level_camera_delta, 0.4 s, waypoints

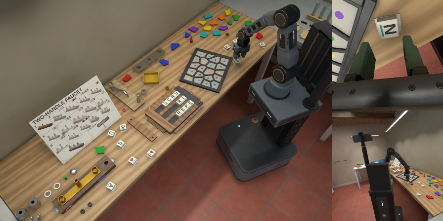R 471 1345 1381, -1 100 0, 96 1 29, 45. Base. Camera 1419, -1 82 57, 100 1 0

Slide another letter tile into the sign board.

R501541504500500500500 B500500500
